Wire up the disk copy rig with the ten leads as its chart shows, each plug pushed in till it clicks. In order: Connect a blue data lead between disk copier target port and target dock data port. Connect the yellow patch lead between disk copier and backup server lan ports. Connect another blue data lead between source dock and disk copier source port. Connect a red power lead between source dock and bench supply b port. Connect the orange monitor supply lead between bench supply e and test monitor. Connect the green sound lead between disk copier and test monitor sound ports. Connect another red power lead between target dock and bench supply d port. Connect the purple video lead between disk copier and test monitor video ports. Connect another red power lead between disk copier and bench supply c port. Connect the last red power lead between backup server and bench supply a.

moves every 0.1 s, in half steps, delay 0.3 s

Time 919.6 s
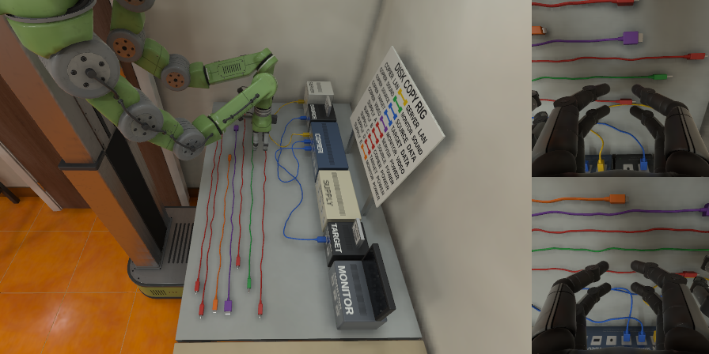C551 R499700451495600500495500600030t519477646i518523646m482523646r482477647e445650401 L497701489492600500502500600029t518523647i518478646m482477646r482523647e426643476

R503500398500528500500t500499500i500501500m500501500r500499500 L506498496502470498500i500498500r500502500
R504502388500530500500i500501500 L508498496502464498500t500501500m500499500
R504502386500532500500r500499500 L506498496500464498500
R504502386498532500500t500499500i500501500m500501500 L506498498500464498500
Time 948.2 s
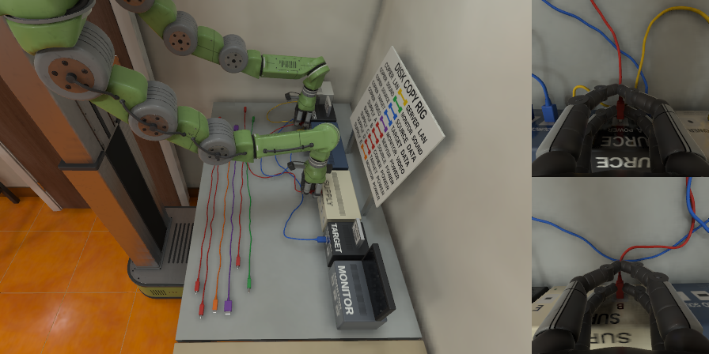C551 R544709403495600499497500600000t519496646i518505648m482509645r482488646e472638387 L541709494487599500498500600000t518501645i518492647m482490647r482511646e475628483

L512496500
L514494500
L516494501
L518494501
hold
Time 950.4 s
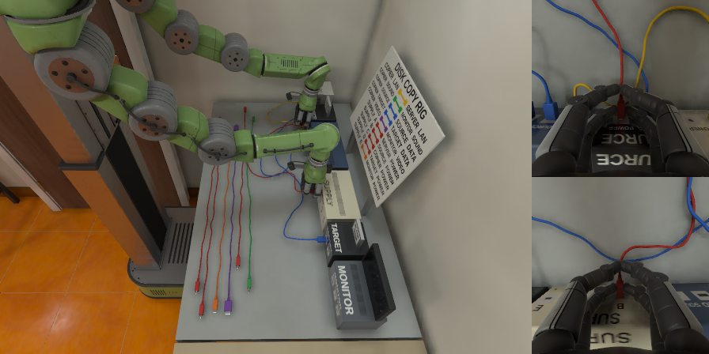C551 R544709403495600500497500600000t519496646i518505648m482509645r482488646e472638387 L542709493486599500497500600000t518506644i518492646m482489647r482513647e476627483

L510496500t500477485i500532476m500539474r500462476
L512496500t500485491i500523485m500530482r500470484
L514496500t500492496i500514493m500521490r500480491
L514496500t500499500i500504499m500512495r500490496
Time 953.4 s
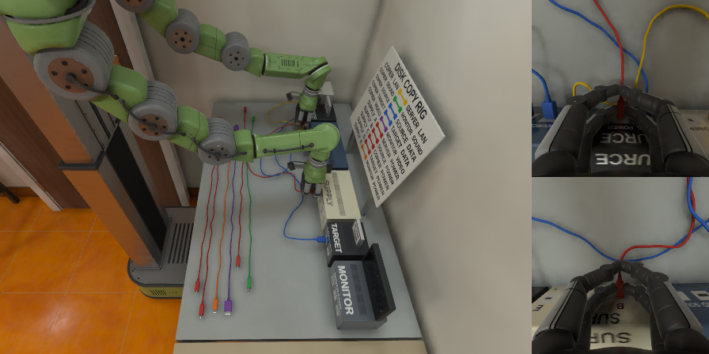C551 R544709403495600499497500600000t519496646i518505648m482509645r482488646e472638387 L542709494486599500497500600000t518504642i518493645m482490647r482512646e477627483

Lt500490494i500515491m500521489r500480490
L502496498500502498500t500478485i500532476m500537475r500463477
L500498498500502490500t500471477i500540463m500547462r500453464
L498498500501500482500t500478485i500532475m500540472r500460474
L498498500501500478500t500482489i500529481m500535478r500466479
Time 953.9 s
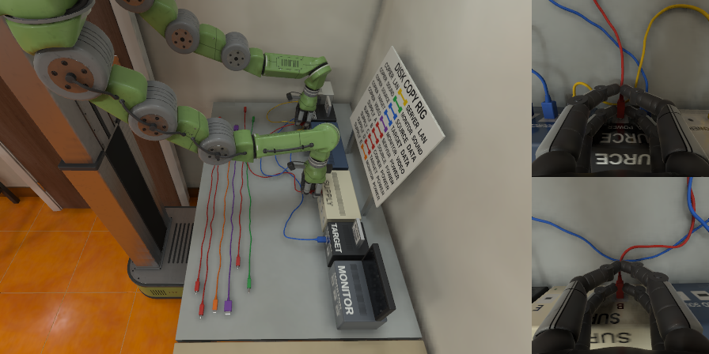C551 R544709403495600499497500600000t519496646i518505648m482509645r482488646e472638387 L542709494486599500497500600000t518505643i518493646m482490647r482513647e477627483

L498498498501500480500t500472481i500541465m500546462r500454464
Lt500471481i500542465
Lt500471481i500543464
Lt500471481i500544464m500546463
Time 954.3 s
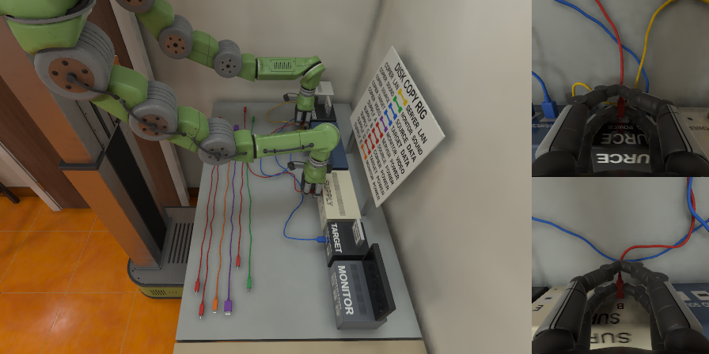C551 R544709403495600499497500600000t519496646i518505648m482509645r482488646e472638387 L542709493498600500497500600000t518503641i518494644m482490646r482512646e466636482

Lt500471481i500545463
Lt500471481i500546463
L500496500t500471480i500547462r500455465
Lt500470479i500548461
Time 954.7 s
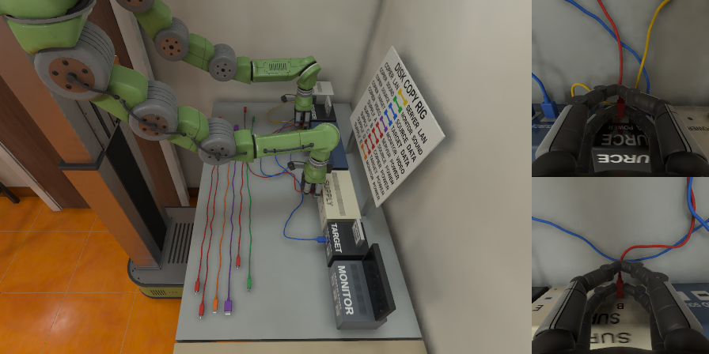C551 R544709403495600499497500600000t519496646i518505648m482509645r482488646e472638387 L542709493501600500497500600000t518500642i518492646m482490646r482511646e466636482

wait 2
Li500549460
Lt500470479
L504494498
L508494498i500550459
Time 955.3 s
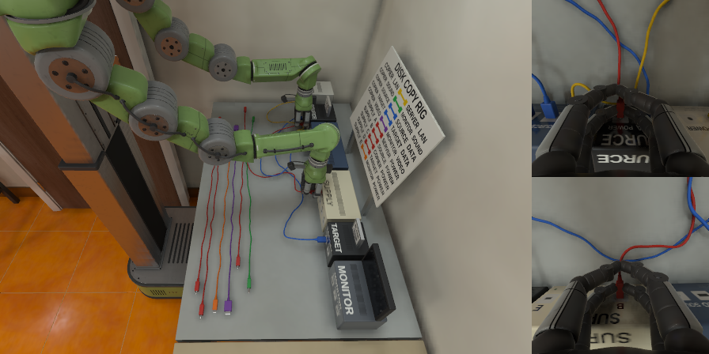C551 R544709403495600499497500600000t519496646i518505648m482509645r482488646e472638387 L542709494501600500497500600000t518499643i518491647m482490646r482511646e466636482

L510494500
L514494500
L516494501t500470477
L518492501
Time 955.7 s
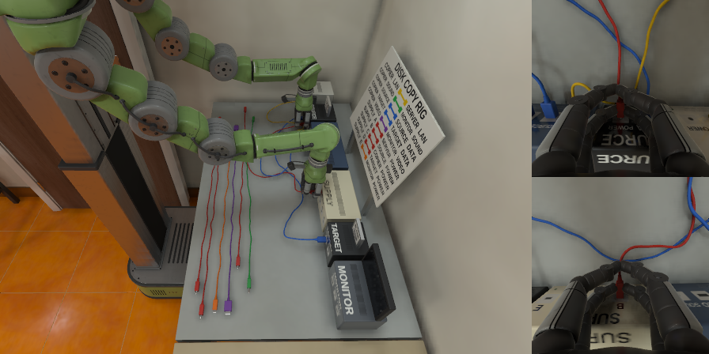C551 R544709403495600499497500600000t519496646i518505648m482509645r482488646e472638387 L542710493500600500497500600000t518499644i518491647m482490646r482511646e467636482

hold
hold
hold
L504492500
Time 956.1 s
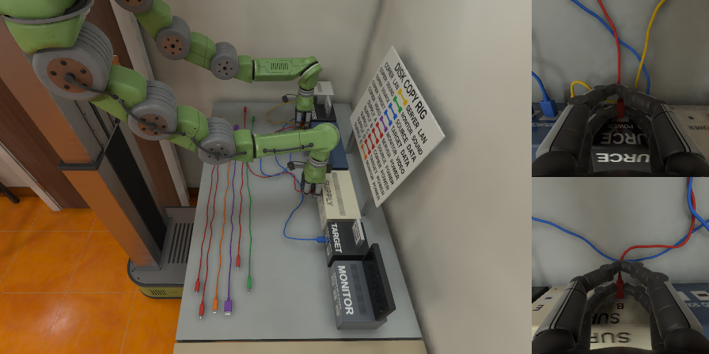C551 R544709403495600499497500600000t519496646i518505648m482509645r482488646e472638387 L543710494500600500497500600000t518499644i518491648m482490647r482511646e468635482

L498492500t500470478m500546463
L498494500t500480486i500539472m500537475r500464477
R500500498 L498494498t500501498i500515491m500514492r500486493
Lt500516502i500494498m500495499r500504500
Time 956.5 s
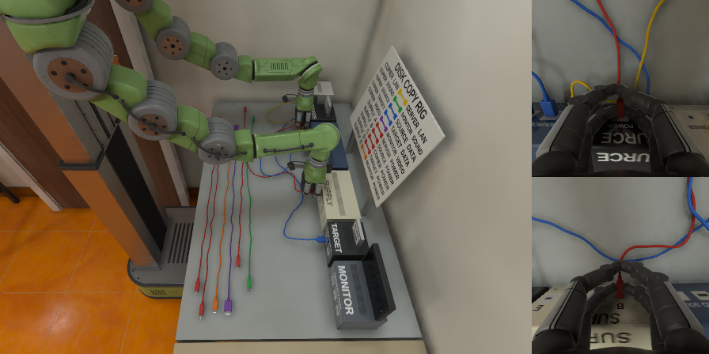C551 R544709403495600499498500600000t519496646i518505648m482509645r482488646e472638387 L543709494500600500497500600000t518499644i518491648m482490647r482511646e467635482

Lt501519502i500491499m500492499r500506500
Lt501519503m500491500r500506500
Lt500509501
Lt500501501m500498501r500502501
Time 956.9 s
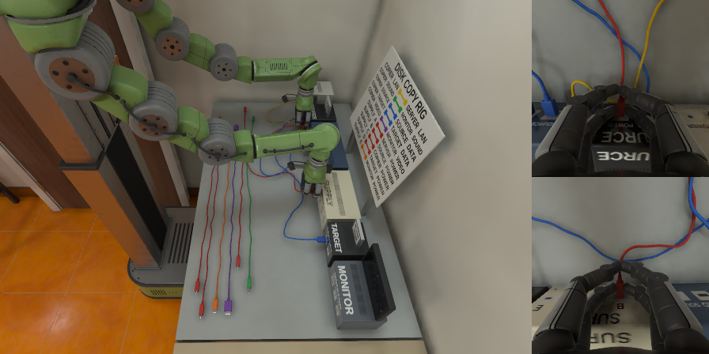C551 R544709403495600499497500600000t519496646i518505648m482509645r482488646e471638387 L543709494501600500497500600006t518511645i518489645m482487646r482515646e466636482

Lt500497500
Lm500501500r500499500
Lm500501500
hold
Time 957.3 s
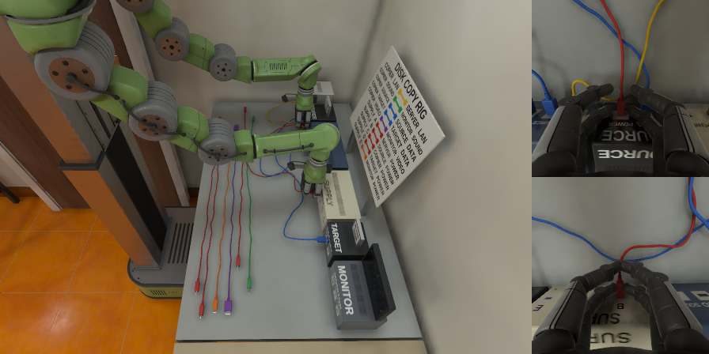C551 R544709403495600499497500600000t519496646i518505648m482509645r482488646e471638387 L543709493501600500497500600020t519519647i518483646m482481647r482519647e466636482

hold
L492498500
L486498500
L488498500
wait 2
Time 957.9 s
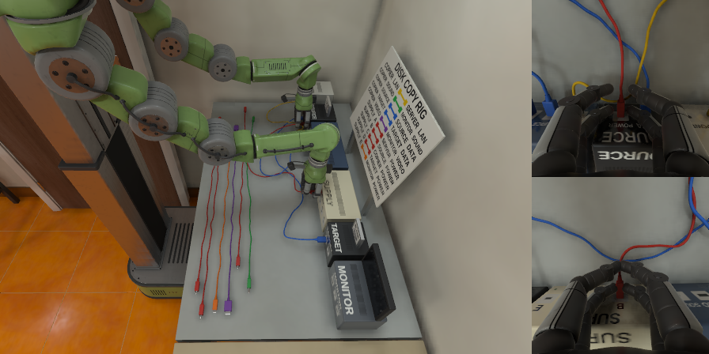C551 R544709403495600499497500600000t519496646i518505648m482509645r482488646e471638387 L541709493501600500497500600019t519518647i518482646m482482647r482518647e464637482

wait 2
Lt500497500i500502500m500503500r500497500
Lt500495500i500505500m500505500r500495500
L498500500t500495500m500505500r500495500
Lt500495500i500505500m500505500r500495500
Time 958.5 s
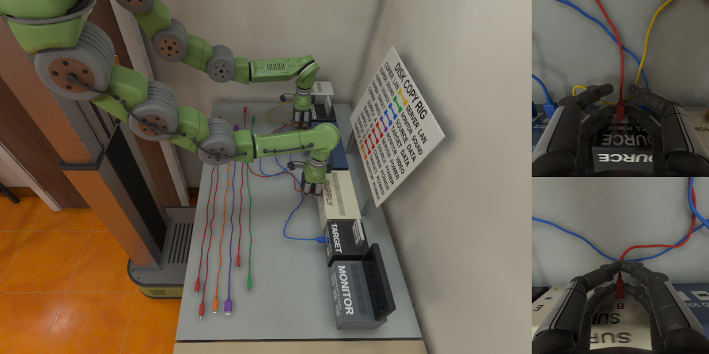C551 R544709403495600499497500600000t519496646i518505648m482509645r482488646e471638387 L541709494501600500497500600019t519518647i518483646m482482647r482518647e464637482

Lt500495500i500505500m500505500r500494500
Lt500495500i500505500m500505500r500499500
Lt500495500i500505500m500500499
Lt500495500i500505500m500500499r500500499
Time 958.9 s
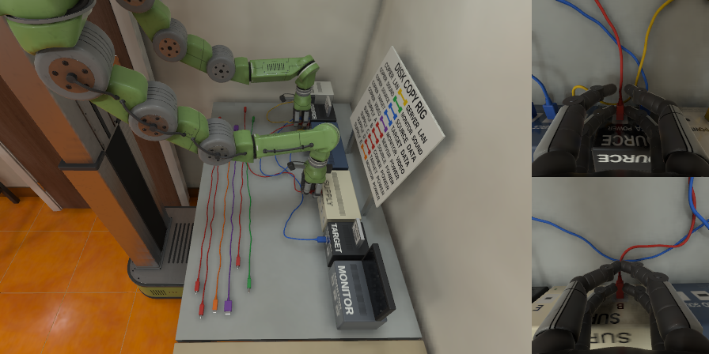C551 R544709403495600499497500600000t519496646i518505648m482509645r482488646e471638387 L541709494501600500497500600006t519511647i518488647m482487647r482513647e464637482

L500500500t500498500i500503500m500503499r500497499
L502498500t500492496i500512494m500516494r500484494
L506498500t500480488i500529482m500534482r500467482
L508498500t500470478i500542466m500546466r500454466
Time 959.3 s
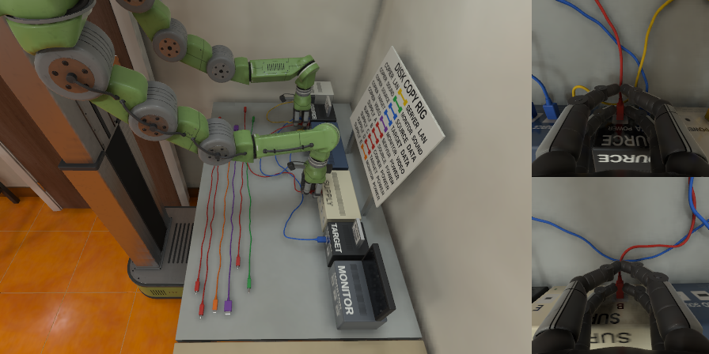C551 R544709403495600499497500600000t519496646i518505648m482509645r482488646e471638387 L541709494501600500497500600000t519506647i518493647m482487647r482513647e464637482

L510498500t500469476i500543463m500548462r500452462
hold
L508496500r500453463
Lt499470478
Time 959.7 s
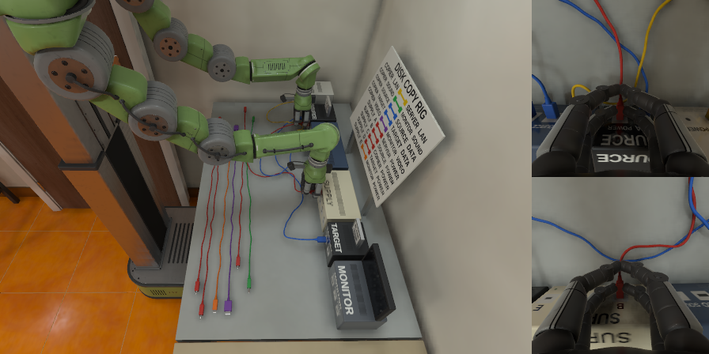C551 R544709403495600499497500600000t519496646i518505648m482509645r482488646e472638387 L541709494501600500497500600000t519504645i518495645m482490646r482511646e465637482

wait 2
R504500500 L504496500
L500496500i500542465m500547464r500454464
R506500498 Lt500479485i500533476m500537475r500463475
R506500498 L498494498t500497496i500510493m500515492r500485492
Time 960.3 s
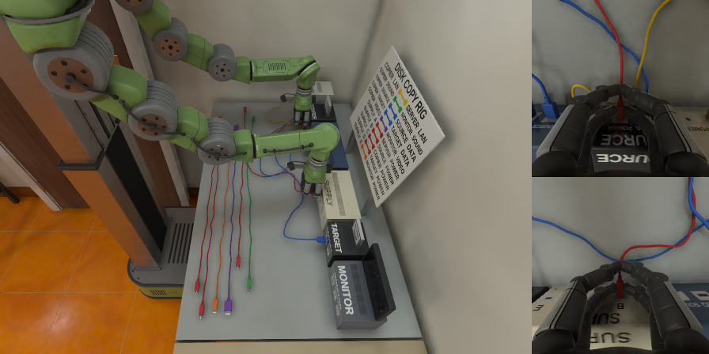C551 R544709403495600499497500600000t519496646i518505648m482509645r482488646e472638387 L541709494501600500497500600000t519504645i518495646m482490646r482511646e465637482

R500500498 L496478498t500511501i500491501m500496500r500503500
R494500498t499532476i500453458m500457467r500545466 L486460498t500507502i500493501m500499500r500501500
R492500498t499523484i500463471m500466477r500536477 L460448499t500513503i500486503m500493500r500505500
R492496498t500504496i500488491m500488494r500515494 L432452498t500505501i500493501m500495500r500504500
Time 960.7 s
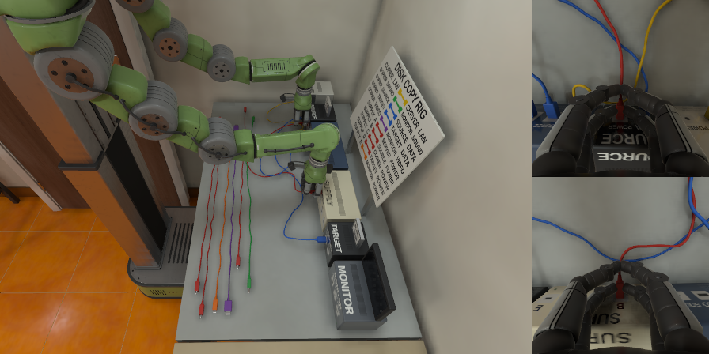C551 R544709403495600499498500600000t519496646i518505648m482509645r482488646e472638387 L541708494501600500497500600000t519506644i518495644m482489647r482512647e464637482

R490480500t500489500i500509498m500505500r500497500 L430464496t500508500i500491500m500492500r500508500
R480462499t500493501i500506499m500501501r500501500 L444476496t500504500i500495500
R454452499t500488502i500513501m500506501r500496500 L468488497
R432454498t500494501i500508501m500505501 L486496500
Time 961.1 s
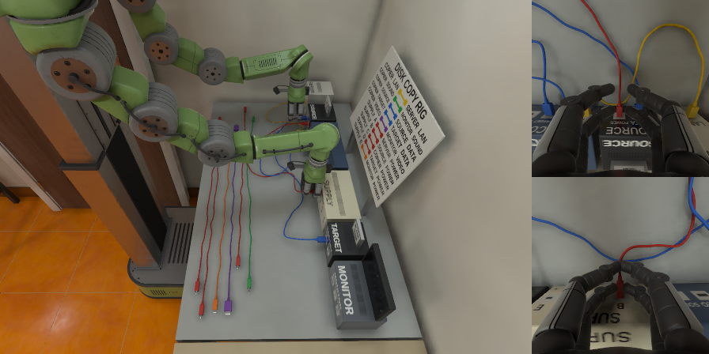C551 R543708403495600499497500600000t519494645i518505646m482511646r482488646e470639387 L531698493502600500497500600018t519517647i518483646m482483646r482516646e453641481

R432468498t500492501i500509501m500508501r500492501
R448480498
R470490497m500504500
hold
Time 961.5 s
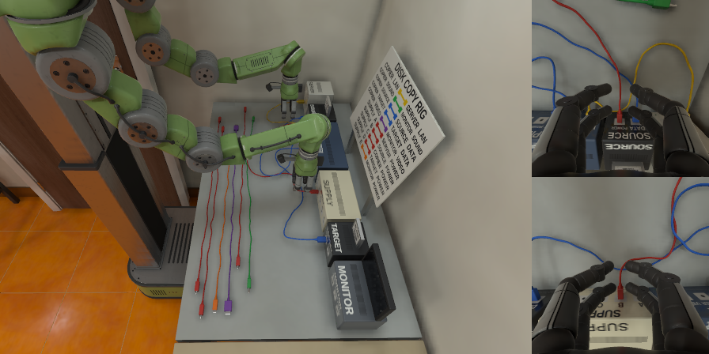C551 R534699403496600500497500600016t519483646i518516646m482516646r482485646e463645386 L527696493502600500497500600025t519520647i518480647m482480646r482520646e450641480

hold
hold
hold
hold
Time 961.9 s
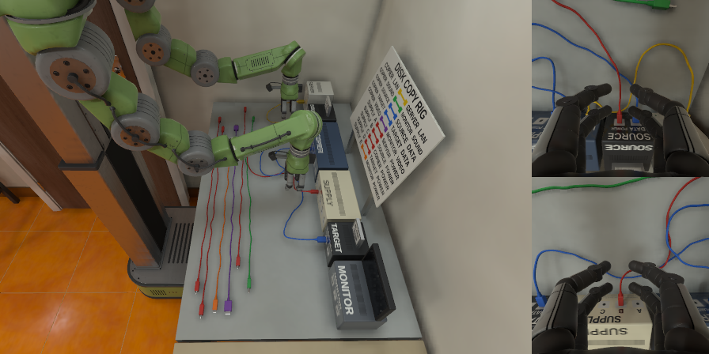C551 R529698403495600500497500600024t519480647i518520647m482520647r482480647e457648385 L527697493501600500497500600025t519520647i518480647m482480646r482520646e450641480

R496498500
L496498498
hold
hold
hold
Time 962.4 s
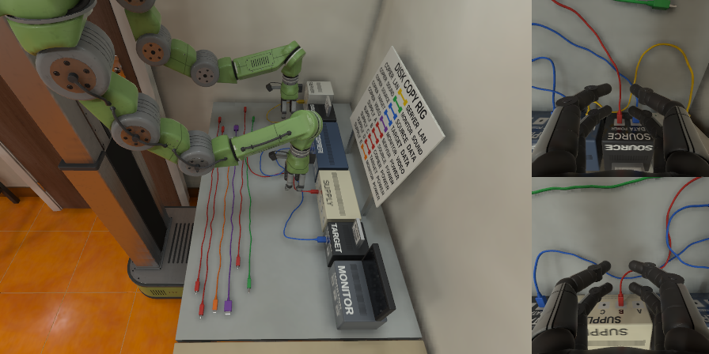C551 R528698403495600499497500600024t519480647i518520647m482520647r482480647e457648385 L527697493501600500497500600025t519520647i518480647m482480646r482520646e450641480

Lt500503501i500497501m500497501r500503501
Lt500516504i500484504m500484504r500515504
Lt500531504i500465504m500465504r500534504
Lt500546500i500454500m500454500r500546500
Lt500536497i500460496m500460496r500540496
Lt500524495i500476495
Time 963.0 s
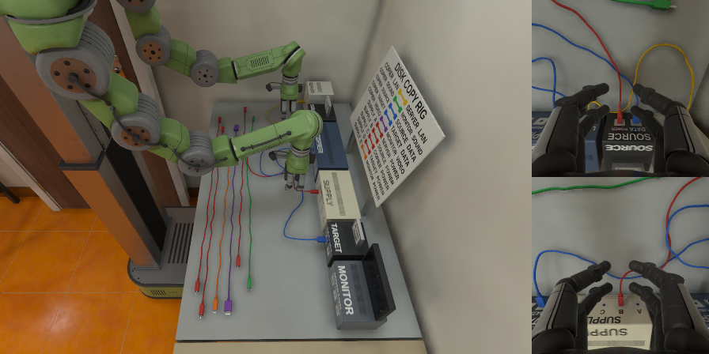C551 R528698403495600499497500600024t519480647i518520647m482520647r482480647e457647385 L527697493501600500497500600053t519535651i518466650m482466650r482534650e450641480

Lt500511497
hold
Lm500499500
Lt499499500
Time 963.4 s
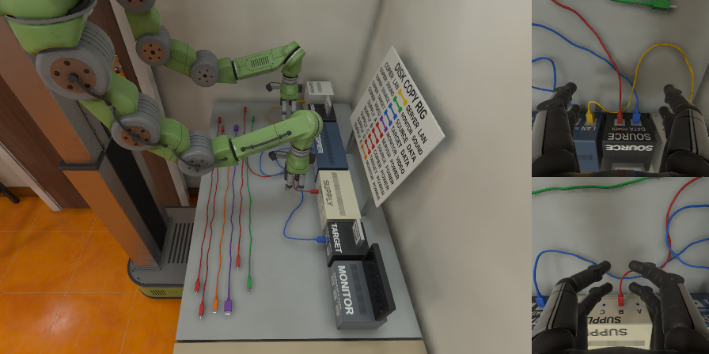C551 R528698403495600499497500600024t519480647i518520647m482520647r482480647e457648385 L527697493501600500497500600126t519573647i518427647m482427647r482573647e450641480

Rt500497501i500503501m500503501r500497501
Rt500484504i500516504m500515504r500484504
Rt500468504i500535504m500534504r500465504
Rt500458500i500546500m500546500r500454500
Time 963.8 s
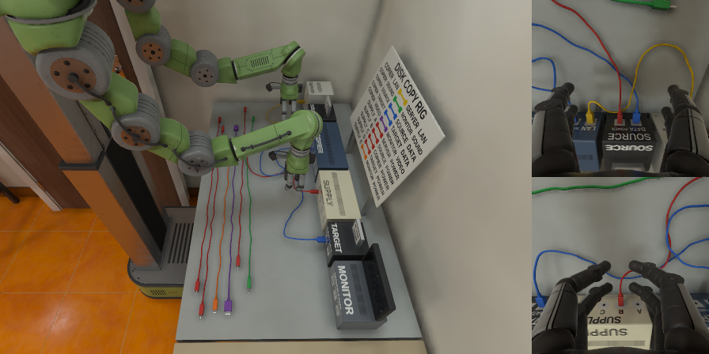C551 R528698403495600499497500600025t519479647i518520647m482521647r482480647e457648385 L527697493501600500497500600126t518574647i518426647m482426647r482573646e450641480

Rt500463496i500540496m500540496r500460496
Rt500476495
Rt500487497
hold
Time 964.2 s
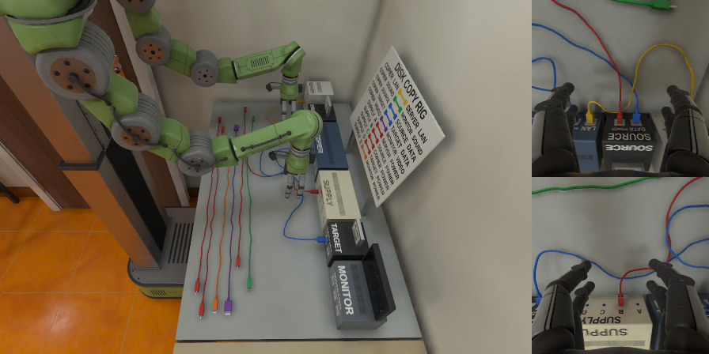C551 R528698403495600499497500600098t519443651i518557651m482557651r482442651e457648385 L527697493501600500497500600126t518574647i518426647m482426647r482573646e450641480

hold
Rt500501500
R494498494500502500500t500507500i500496500m500496500r500505500 L494500496500498500500t500495500i500505500m500505500r500496500
R487500484500506500500t500511503i500486504m500485504r500514504 L488500492500494500500t500490503i500514504m500514504r500485504
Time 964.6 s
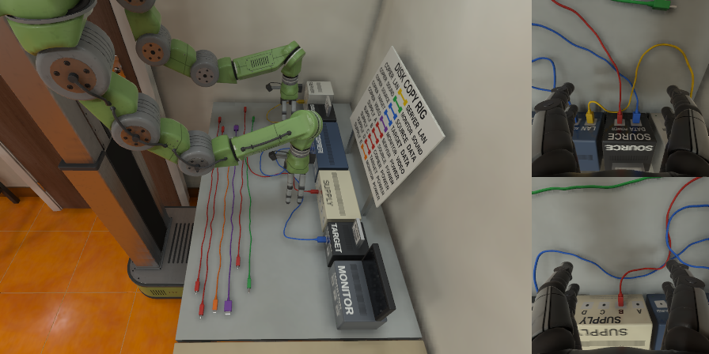C551 R528698403495600499497500600126t519425647i518573647m482573647r482426647e457648385 L527697493501600500497500600126t518574647i518426647m482426647r482573646e450641480

R477502469500512500500t500502500i500499500m500498500r500501500 L479502483500488500500t500499500i500502500m500501500r500498500
R471504457500518500500t500503499i500497499m500496499r500503499 L471502475500484500500t500497499i500503499m500503499r500496499
R464506447500522500500t500507499i500495498m500495498r500505498 L465506469500480500500t500493498i500505498m500505498r500495498
R460508441500526500500t500509499i500492498m500491499 L461506467500476500500i500509499m500508499r500491499
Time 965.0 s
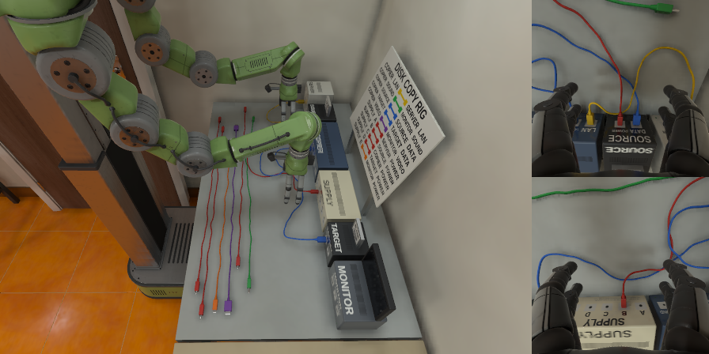C551 R526698400495600500502500600117t519433648i518566649m482565649r482435649e455649384 L525697492501600500493500600116t518567649i518435649m482434649r482565649e448642479

R458508439500526500500t500510500i500491499m500490500r500509499 L459508465500474500500t500490499i500510499m500510499r500489499
R460508439498526500500t500508499i500490499m500489499r500510499 L459508465500474500500t500492500i500511500m500510500r500489500
R460508439498526500500t500506500i500488500m500489500r500510500 L459508467500474502500t500493500i500511500m500511500r500488500
R460508443500526500500t500505500i500488500m500489499r500511500 L459508469500476502500t500494500i500512499m500511500r500487497
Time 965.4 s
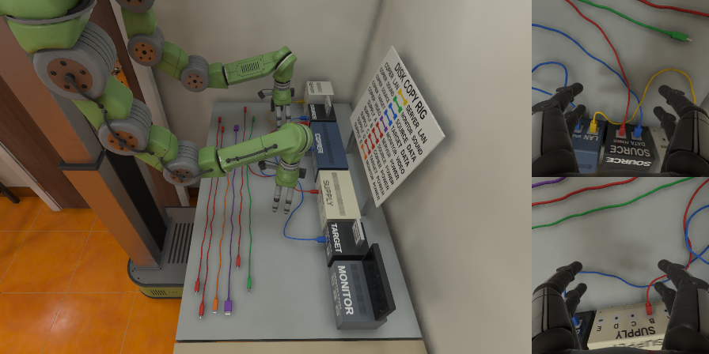C551 R518700388496600501519500598103t519441647i518559647m482558647r482440647e446653379 L517699485501600501476500597102t518560647i518442647m482441647r482558647e440646477

R460506445500526500500t500506500i500487495m500488493r500512496 L459506471500476502500t500494500i500512495m500511497r500488494
R460506447498526500500t500507500i500488491m500488490r500511494 L459506471498474502500t500493500i500512490m500511493r500487488
R462506449498526500500t500508500i500487486m500487486r500512488 L461506473498474500500t500492499i500513485m500512487r500488487
R462506451498526500500t500508496i500489488m500489489r500512487 L461506475500476500500t500491495i500511488m500512486r500489490
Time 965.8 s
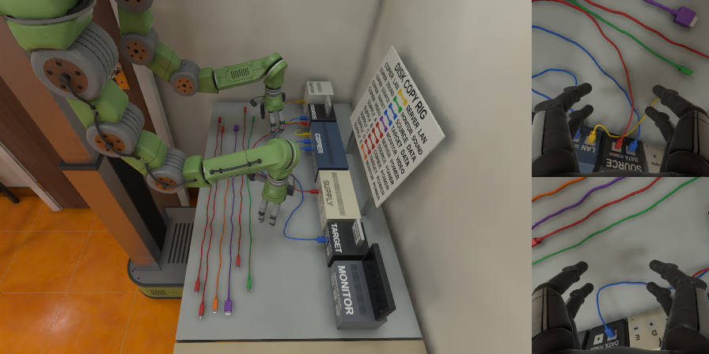C551 R511701377496600502536500593084t519447647i518547646m482547646r482451647e439655376 L510700479501600501461499592083t518552647i518454646m482452647r482544645e434648475

R461504453498526502500t500509493i500489493m500490494r500511490 L463506475500476500500t500491492i500510493m500511490r500491495
R461504453500526502500t500509489i500497497m500497498r500509495 L463504475498474502500t500491488i500503498m500505495r500498498
R463504453500526500500t500512487i500497499m500496499r500502498 L463504475498474502500t500489489i500504500m500503499r500497500
R463506453498526500500t500510490i500498499r500503499 L463506475498474500500t500490492i500502500m500503500r500498500
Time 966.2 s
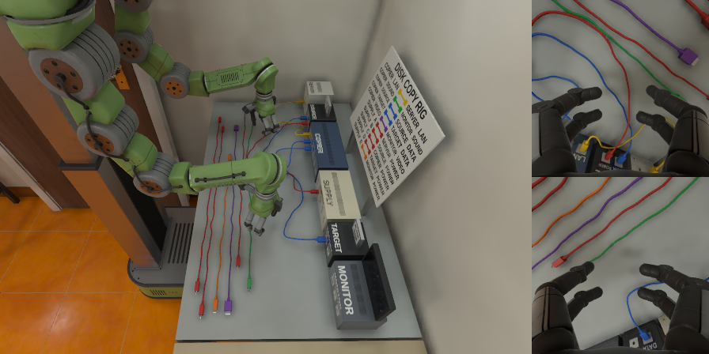C551 R503702366497600502553500585057t519458645i518531632m482530632r482468634e431657374 L501701473500600501445500583056t518542644i518470632m482468633r482530632e426650474

R463504453498528500500t500508495m500498500 L461506477500474500500t500492496m500503500r500498500
R461504453498526500500t500502502i500493498m500494498r500508498 L461504477500476500500t500499502i500508497m500508497r500492497
R461504453498526500500t500505502i500483493m500483493r500518493 L463504475498476502500t500494500i500518492m500518492r500482492
R461504455498526500500t500498499i500500501m500501500r500500501 L463506475498476502500t500502499i500499500m500500501r500501500
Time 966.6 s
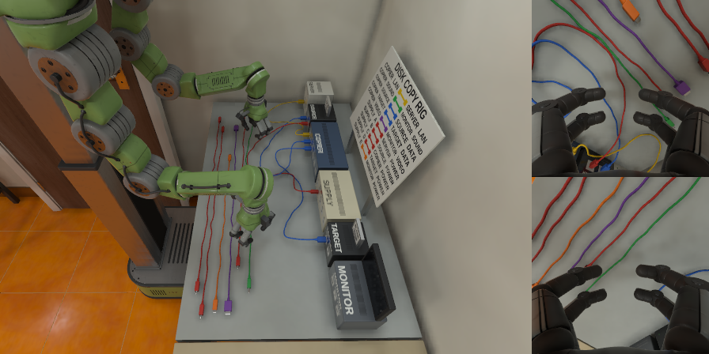C551 R495704355497600503570500571039t519472631i518527630m482526630r482473630e424658373 L493703467500600500428500569038t518528631i518474631m482473631r482526631e417652474

R463504455498526500500t500504497i500502501m500502501r500497501 L463504475500474500500t500496498i500497502m500497502r500504502
R463504453500526502500t500500498i500509504m500510504r500490504 L461504477500474500500t500500499i500489504m500490504r500511504
R463504453500526500500 L463504477498474500500
R461504453498526500500m500503501 L463506477498476500500i500497501
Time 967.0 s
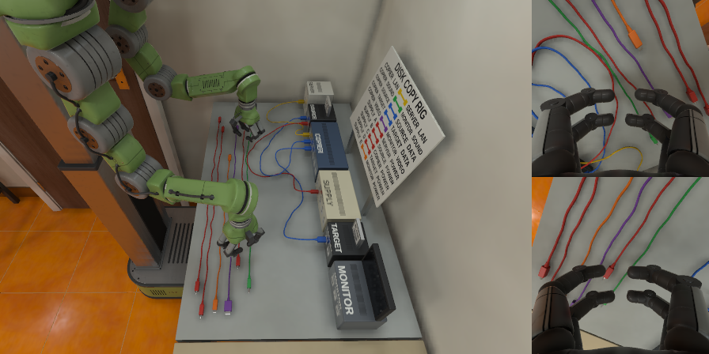C551 R487705345498600503583500556031t519473631i518521629m482521629r482480629e419659374 L485704462500600500417500555031t518527631i518480629m482480629r482520629e410652474

R461504455498526500500 L461506475498476502500
R461504455498526500500 L461506475498474502500
R461504453498526500500 L463504475500474500500
R463504453498526502500 L465504475500476500500
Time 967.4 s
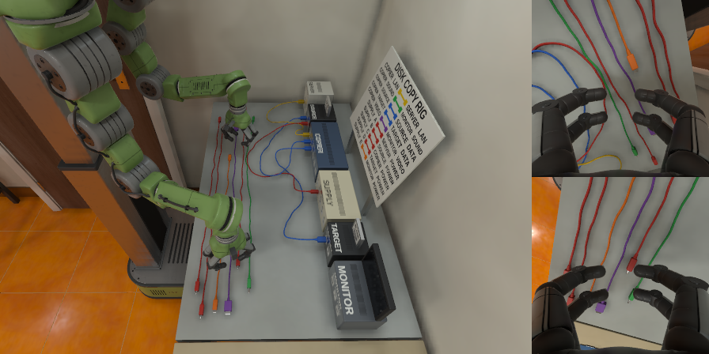C551 R480706336499600503591500542034t519474630i518525631m482525631r482475631e417659374 L478705457500600499409500541034t518525631i518475630m482475630r482525630e405653476

R469506453498528502500 L469508473498476500500
R478510451500528500500 L477510471498474500500
R485510454500524500500 L485510470498476500500
R493510458498520500500 L493512470498480502500
